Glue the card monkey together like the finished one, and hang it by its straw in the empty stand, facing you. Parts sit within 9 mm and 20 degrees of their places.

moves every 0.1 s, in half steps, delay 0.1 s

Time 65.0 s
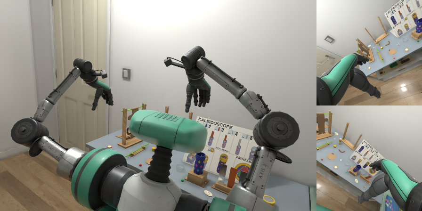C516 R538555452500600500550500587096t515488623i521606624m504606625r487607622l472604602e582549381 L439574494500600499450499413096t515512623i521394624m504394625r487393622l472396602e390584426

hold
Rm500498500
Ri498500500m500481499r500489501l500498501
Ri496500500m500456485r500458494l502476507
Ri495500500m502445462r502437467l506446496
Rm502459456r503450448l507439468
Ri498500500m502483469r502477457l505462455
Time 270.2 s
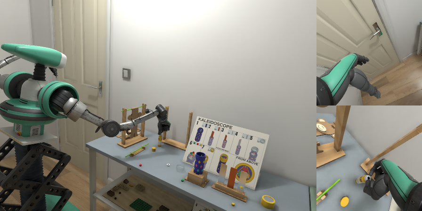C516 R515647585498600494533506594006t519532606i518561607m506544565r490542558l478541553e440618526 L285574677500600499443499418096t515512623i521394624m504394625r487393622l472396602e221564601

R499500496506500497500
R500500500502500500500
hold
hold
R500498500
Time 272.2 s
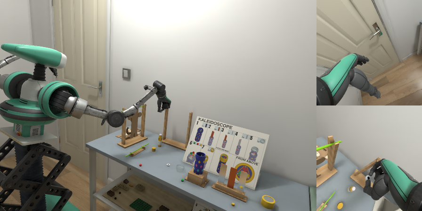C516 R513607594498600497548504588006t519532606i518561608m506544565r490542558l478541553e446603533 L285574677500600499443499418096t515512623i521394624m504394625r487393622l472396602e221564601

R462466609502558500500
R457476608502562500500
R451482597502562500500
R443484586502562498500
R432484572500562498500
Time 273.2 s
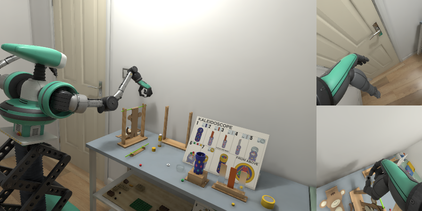C516 R478595635500600500600500493006t519532606i518561608m506544565r490542558l478541553e427592569 L285574677500600499443499418096t515512623i521394624m504394625r487393622l472396602e221564601

R442528517500538502500e443510541
R450556516498532502500t499503499e436528537
R456592513498526500500e452548515
R475614507498516500500e485558487
R491622504500506500500e503560473
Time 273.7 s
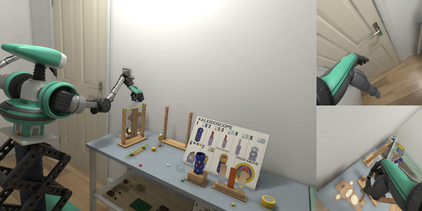C516 R466613639500600500595500468006t518532607i518561608m506544565r490542558l478541553e416601574 L285574677500600499443499418096t515512623i521394624m504394625r487393622l472396602e221564601

R500624500
R502622500
R500622500
R500622500
R500614500
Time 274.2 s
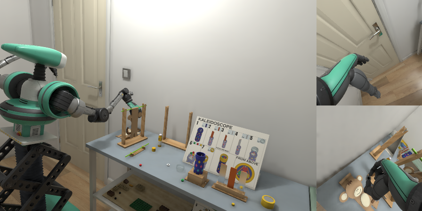C516 R466646639500600500595500467006t518532607i518561608m506544565r490542558l478541553e413615568 L285574677500600499443499418096t515512623i521394624m504394625r487393622l472396602e221564601

R502606500
R500584500
R500558498
R500528500
R500510500
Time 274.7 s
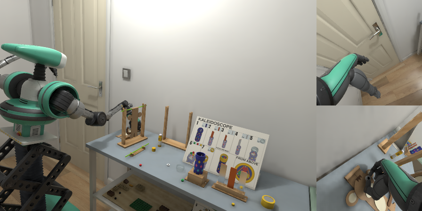C516 R466665639500600500595500467006t518532607i518561608m506544565r490542558l478541553e411619567 L285574677500600499443499418096t515512623i521394624m504394625r487393622l472396602e221564601

hold
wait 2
R500500498
hold
R500502498
R500504498
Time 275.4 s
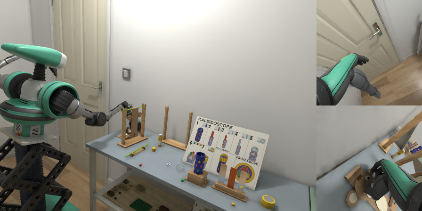C516 R466666639500600500595500467006t518532607i518561608m506544565r490542558l478541553e411619567 L285574677500600499443499418096t515512623i521394624m504394625r487393622l472396602e221564601

R500506498
R500504500
R500504500
hold
R500502500
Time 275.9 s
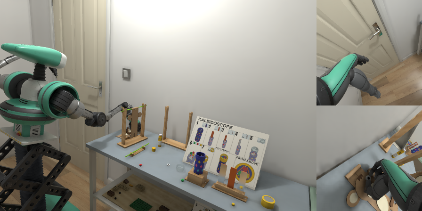C516 R466667638500600500595500467006t518532607i518561608m506544565r490542558l478541553e411619566 L285574677500600499443499418096t515512623i521394624m504394625r487393622l472396602e221564601

R500502500
R500504500
hold
R500498500
hold
R500498500
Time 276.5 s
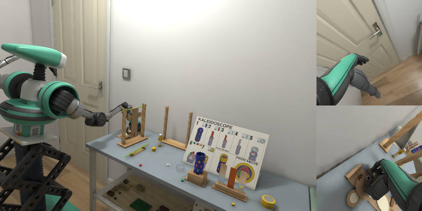C516 R466667639500600500595500467006t518532607i518561608m506544565r490542558l478541553e411619566 L285574677500600499443499418096t515512623i521394624m504394625r487393622l472396602e221564601

hold
hold
hold
hold
R500500500
R500502500
hold
R500500500
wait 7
R498500500498502500500
R498502500
R500502500500500500500
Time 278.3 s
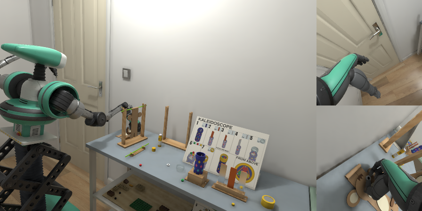C516 R466667639500600500594500467006t517532607i518561608m506544565r490542558l478541553e411618567 L285574677500600499443499418096t515512623i521394624m504394625r487393622l472396602e221564601

hold
hold
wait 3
R500500498t501502499i500498500
R500498498t500501500i500499500
R500494500t500499500i500501500
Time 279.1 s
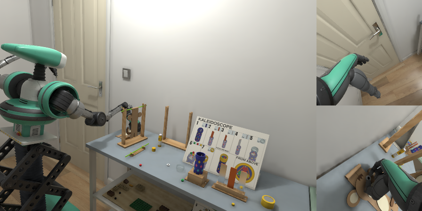C516 R465667638500600500594500467006t518532607i518561608m506544565r490542558l478541553e411619567 L285574677500600499443499418096t515512623i521394624m504394625r487393622l472396602e221564601

R500488500t500498500i500502500
R500474500t500497500i500503500
R500458498t499496500i499505500m500499504r500500502l501499502
R500426500m500500506r500500504l501499504
R500400500t500498500m500500506l500500503
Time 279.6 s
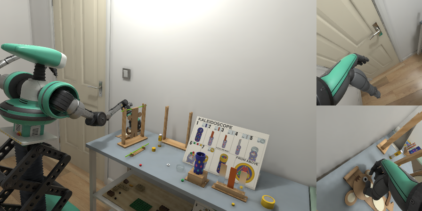C516 R465660638500600500594500467011t517528607i518565608m506544567r490542559l478541554e411619567 L285574677500600499443499418096t515512623i521394624m504394625r487393622l472396602e221564601

R500382500m500500505r500500503l500500503
R500376498r500500502
R500374498m500500502r500500502
R500374498r500500502l500500501
R500376498m500500501
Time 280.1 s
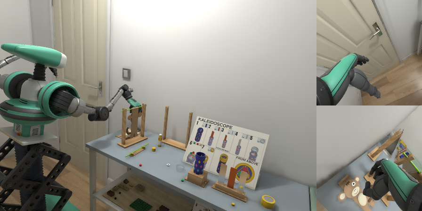C516 R466629638500600500594500467013t517527607i517567608m506544573r490542564l478540558e414611570 L285574677500600499443499418096t515512623i521394624m504394625r487393622l472396602e221564601

R501376496r500499501l501499501e486440535
R504380479500498500500e459454540
R506392456r500499501e451470534
R514420424500496500500l500500501e459500518
R521450398498496498500e470528504
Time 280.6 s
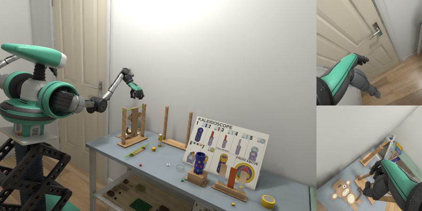C516 R467596630500600501595501469013t517527607i517567608m506543574r490540566l479539559e407598579 L285574677500600499443499418096t515512623i521394624m504394625r487393622l472396602e221564601

R526484381498496498500e484550489
R527502377498494498500e494556479
R527510375498494498500e503554473
R525512375498494498500e509550470
R526512377498494500500e514544469
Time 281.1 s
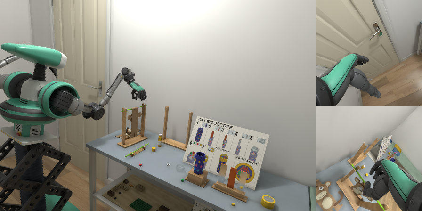C516 R474595598500600501597500474013t517527607i517567608m506543574r490540566l478539560e406611574 L285574677500600499443499418096t515512623i521394624m504394625r487393622l472396602e221564601

R527512377498494500500e520536468
R532512378498494498500e528532464
R536510381498494498500e537528460
R547510385498494500500
R559510391498494500500e541504470
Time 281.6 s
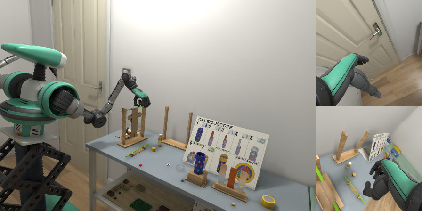C516 R482598570500600500598500479013t517527607i517567608m506543574r490540566l478539560e411618567 L285574677500600499443499418096t515512623i521394624m504394625r487393622l472396602e221564601

R570512399500494498500
R578512406500492498500
R587512412498492500500
R595514419500492500500
R595518423500492498500
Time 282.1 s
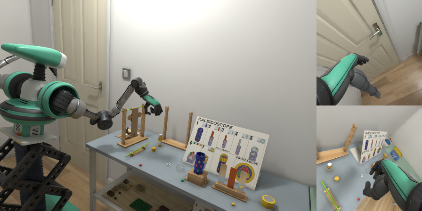C516 R505602543499600500599501487013t517527607i517567608m506543574r490540566l478539560e428615556 L285574677500600499443499418096t515512623i521394624m504394625r487393622l472396602e221564601

R594526425500494498500
R585548433500494498500
R575572443500494498500
R554596461
R532612478499498496500
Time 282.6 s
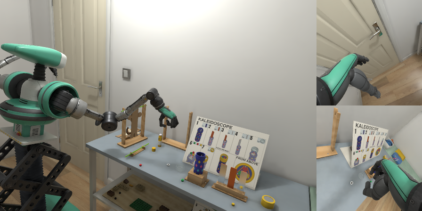C516 R525617526499600500600501492013t517527607i517567608m506544574r490540566l478539560e436615545 L285574677500600499443499418096t515512623i521394624m504394625r487393622l472396602e221564601

R515622491e464560480
R504624499
R500626502
R500626502
R500618502
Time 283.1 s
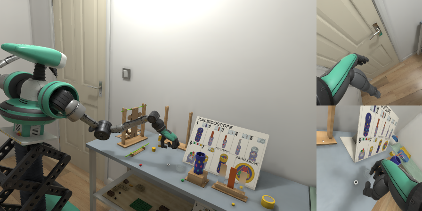C516 R527650525500600500600500493013t517527607i517567608m506544574r490540566l478539560e426629541 L285574677500600499443499418096t515512623i521394624m504394625r487393622l472396602e221564601

R500604502
R500580502
R500554500
R500526500
R500508500
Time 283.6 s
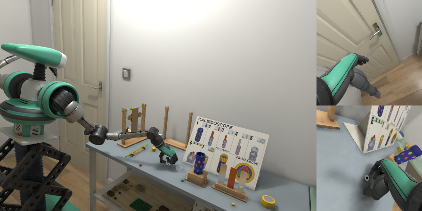C516 R527668525500600500600500493013t517527607i517567608m506544574r490540566l478539560e421633539 L285574677500600499443499418096t515512623i521394624m504394625r487393622l472396602e221564601

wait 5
R502500502
R502504502
R502506502
R502510500
R500508500
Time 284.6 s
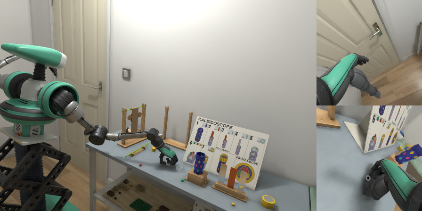C516 R527669525500600500600500493013t517527607i517567608m506544574r490540566l478539560e421633538 L285574677500600499443499418096t515512623i521394624m504394625r487393622l472396602e221564601

R500506500
R500504500
R500504500
R500504500
R500504500
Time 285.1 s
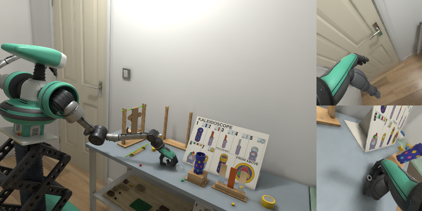C516 R527671525500600500600500493013t517527607i517567608m506544574r490540566l478539560e421634538 L285574677500600499443499418096t515512623i521394624m504394625r487393622l472396602e221564601

R500500500
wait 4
Rt500501500
Rt500502500i500498500
Rt500505500i501495500
hold
R500502500i500495500
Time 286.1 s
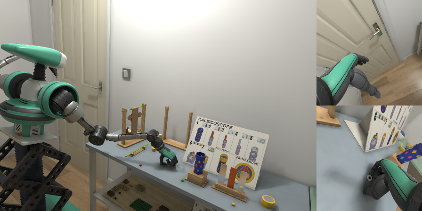C516 R527671525500600500600500493009t517530606i518563608m506544574r490540566l478539560e421634538 L285574677500600499443499418096t515512623i521394624m504394625r487393622l472396602e221564601

Rt500499500i499500500
Rt500499499i500498499m500500499r500500499l501500499
Rt500501499i500497499m500500497r500500497l501500497
Rt500503499
Ri500497499m500500497r500500497l501500497
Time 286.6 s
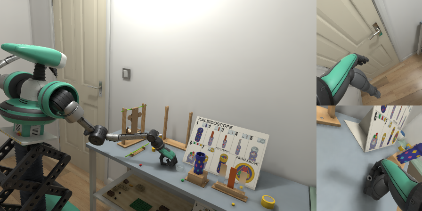C516 R527671525500600500600500493007t517531606i518561607m506544572r490540564l479539558e421634538 L285574677500600499443499418096t515512623i521394624m504394625r487393622l472396602e221564601

Ri501497499m500500497r500500497l500500498
Rt501503499i501496499m500500497l500500498
Rm500500497r500501497l500500498
R500502498e502488520
Rm500500497l500501498e506474544
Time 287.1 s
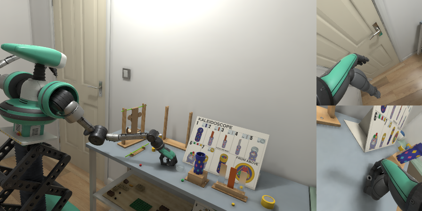C516 R527671525500600500600500493006t518532606i518561608m507544567r490541560l479540554e421633539 L285574677500600499443499418096t515512623i521394624m504394625r487393622l472396602e221564601

Re510466553
R500504500t499502499m500501499r500501499e512462551
R500504498e513458546
R498504498e511464535
hold
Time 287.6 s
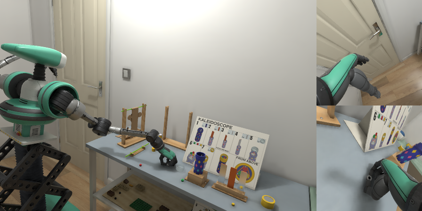C516 R527671525501600500600499493006t518532606i518561608m507545566r490542558l478541553e424623552 L285574677500600499443499418096t515512623i521394624m504394625r487393622l472396602e221564601

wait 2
R500502500
R500498500
R500496500
R502492498
R502488498
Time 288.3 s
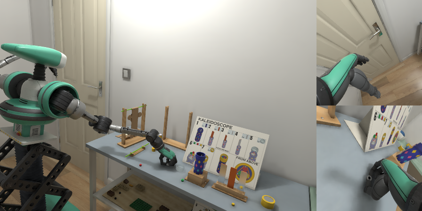C516 R527670526500600500600500493006t518532606i518561608m507545566r490542558l478541553e424622552 L285574677500600499443499418096t515512623i521394624m504394625r487393622l472396602e221564601

R500484500
R498480509
R496478521500498502500
R491470551500494502500
R485460582500490502500
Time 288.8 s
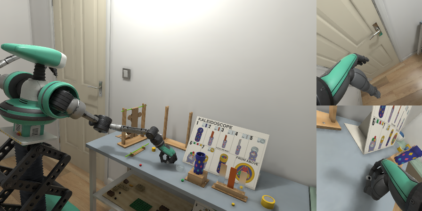C516 R526666528500600500600500494006t518532606i518561608m507545566r490542558l478541553e423621555 L285574677500600499443499418096t515512623i521394624m504394625r487393622l472396602e221564601

R481456603500486502500
R480452610500486502500
R480454612500486502500e476506515
R482452611500486502500e484528489
R480458612501486504500e493526483
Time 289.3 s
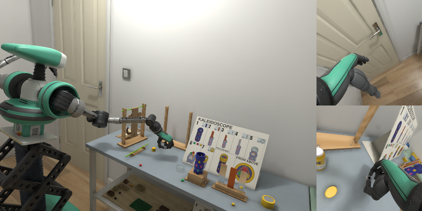C516 R522654556499600500600501506006t518532606i518561608m507545566r490542558l478541553e417620561 L285574677500600499443499418096t515512623i521394624m504394625r487393622l472396602e221564601

R480456610501486504500e503514485
R481458605500486502500e511508484
R483466593500488502500e517506481
R488490565500490502500e514508479
R495512536e510512478
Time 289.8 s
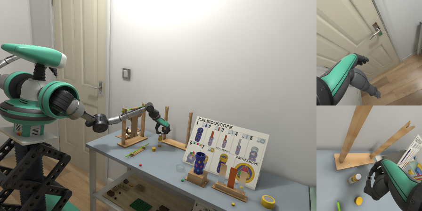C516 R517643583497600499598503517006t518532606i518561608m507545566r490542558l478541553e419623557 L285574677500600499443499418096t515512623i521394624m504394625r487393622l472396602e221564601

R499514515502498502500e505508485
hold
R500500498
R500500498
hold
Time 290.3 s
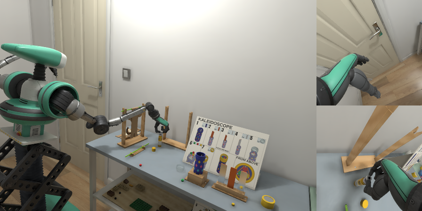C516 R516646586496600499598504519006t518532606i518561608m507545566r490542558l478541553e419624555 L285574677500600499443499418096t515512623i521394624m504394625r487393622l472396602e221564601

hold
hold
R498500500e501506494
R496500501e504508487
R498504500e503508485
R500504500e503506485
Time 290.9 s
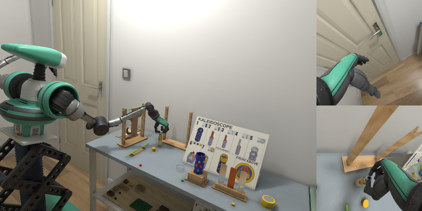C516 R516646586496600499598504519006t518532606i518561608m507545566r490542558l478541553e420625553 L285574677500600499443499418096t515512623i521394624m504394625r487393622l472396602e221564601

R500506500e506508487
Re506506487
R500502500
R500502500e506504487
Re507506482
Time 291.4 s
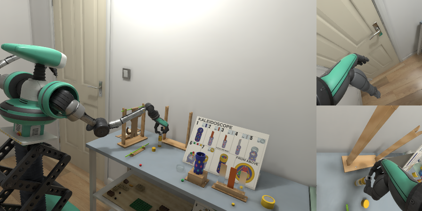C516 R516647586496600499598504519006t518532606i518561608m507545566r490542558l478541553e421627550 L285574677500600499443499418096t515512623i521394624m504394625r487393622l472396602e221564601

R500502498
R500502500e506504487
Re507506484
R500502500
R500502500e506504487
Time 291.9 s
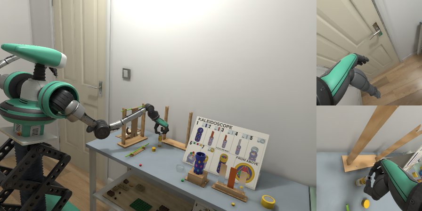C516 R516648586496600499598504518006t518532606i518561608m507545566r490542558l478541553e423628547 L285574677500600499443499418096t515512623i521394624m504394625r487393622l472396602e221564601

R500502500e507504482
R500504498e505502485
hold
R500498500
hold
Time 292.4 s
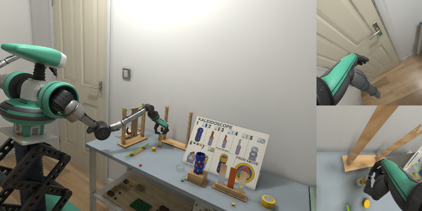C516 R515648586496600499598504518006t518532606i518561608m507545566r490542558l478541553e424628544 L285574677500600499443499418096t515512623i521394624m504394625r487393622l472396602e221564601

hold
hold
hold
hold
R500500500502500487500
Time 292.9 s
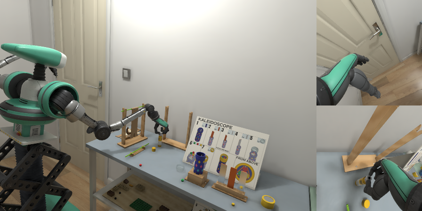C516 R516648586496600499598504518006t518532606i518561608m507545566r490542558l478541553e424628544 L285574677500600499443499418096t515512623i521394624m504394625r487393622l472396602e221564601

R498502500503498483500e484528481
R500502500499498504500e516498487
R504502499493500530500e544458508
R506496499495500529500t501501500i501495498
R500492500
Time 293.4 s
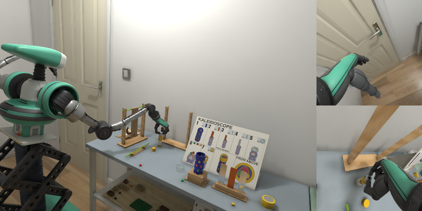C516 R516648586490599498598510519006t518532606i518561608m507545566r490542558l478541553e427627543 L285574677500600499443500418096t515512623i521394624m504394625r487393622l472396602e221564601

R492492501
R487496505
R489502504
R496508503
R500508500
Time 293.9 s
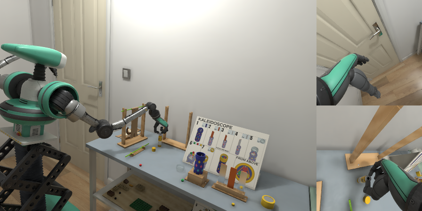C516 R514647587487599498597513519006t519531607i519560607m507545566r490542558l478541553e428625544 L285574677500600499443499418096t515512623i521394624m504394625r487393622l472396602e221564601

R500506498500500498500
R498506498502500479500
R496506501505500464500
R494500499505500471500
R498496498
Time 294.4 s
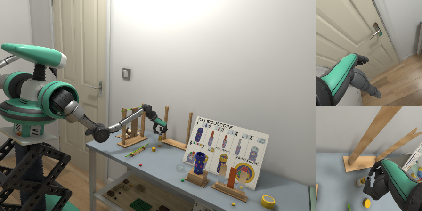C516 R514647587505600501598495519006t519531607i519560607m507545566r490542558l478541553e421633540 L285574677500600499443499418096t515512623i521394624m504394625r487393622l472396602e221564601

R502496491502500498500t500503498i500497499
R504498487t499505498
R502504489
R501508496
hold
